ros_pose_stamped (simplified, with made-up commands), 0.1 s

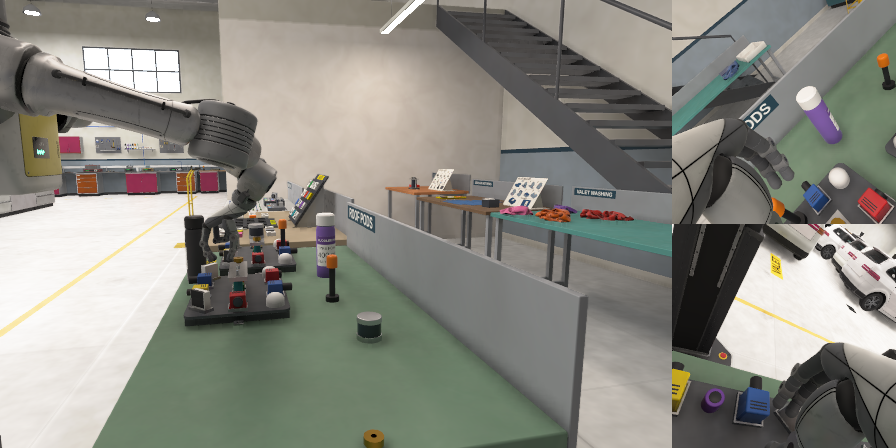R 464 115 106, 1 0 -100, -87 50 -1, 33, tips 15 27 134, 25 76 135, 7 76 135, -11 43 71. L 586 391 259, 0 0 -100, -94 35 0, 45, tips 14 -20 134, 26 -81 136, 7 -82 136, -11 -43 71. Base. Camera 422 -1015 349, 30 94 -15, 95 -30 -1
right_pose: {position: {x: 0.4644, y: 0.1148, z: 0.1056}, orientation: {x: -0.500, y: 0.866, z: -0.002, w: 0.003}}
right_gripper: {position: 0.0327}
right_thumb: {thumb_x: 0.0147, thumb_y: 0.0270, thumb_z: 0.1338}
right_index: {index_x: 0.0254, index_y: 0.0757, index_z: 0.1354}
right_middle: {middle_x: 0.0065, middle_y: 0.0761, middle_z: 0.1354}
right_ring: {ring_x: -0.0111, ring_y: 0.0434, ring_z: 0.0712}
left_pose: {position: {x: 0.5858, y: 0.3913, z: 0.2588}, orientation: {x: 0.572, y: -0.821, z: -0.002, w: 0.001}}
left_gripper: {position: 0.0447}
left_thumb: {thumb_x: 0.0136, thumb_y: -0.0205, thumb_z: 0.1339}
left_index: {index_x: 0.0258, index_y: -0.0809, index_z: 0.1357}
left_middle: {middle_x: 0.0073, middle_y: -0.0817, middle_z: 0.1357}
left_ring: {ring_x: -0.0110, ring_y: -0.0434, ring_z: 0.0708}
base: {forward: 0.0000, left: 0.0000, turn_left: 0.000}

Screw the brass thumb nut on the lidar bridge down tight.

right_pose: {position: {x: 0.4764, y: 0.1329, z: 0.1057}, orientation: {x: -0.500, y: 0.866, z: -0.001, w: 0.002}}
right_gripper: {position: 0.0334}
right_thumb: {thumb_x: 0.0147, thumb_y: 0.0259, thumb_z: 0.1338}
right_index: {index_x: 0.0254, index_y: 0.0756, index_z: 0.1354}
right_ring: {ring_x: -0.0111, ring_y: 0.0434, ring_z: 0.0707}
left_pose: {position: {x: 0.5861, y: 0.3912, z: 0.2587}, orientation: {x: 0.572, y: -0.821, z: -0.002, w: 0.001}}
left_thumb: {thumb_x: 0.0130, thumb_y: -0.0197, thumb_z: 0.1346}
left_index: {index_x: 0.0258, index_y: -0.0816, index_z: 0.1356}
left_middle: {middle_x: 0.0077, middle_y: -0.0818, middle_z: 0.1350}
left_ring: {ring_x: -0.0110, ring_y: -0.0440, ring_z: 0.0702}
base: {forward: 0.0000, left: -0.0001, turn_left: 0.000}
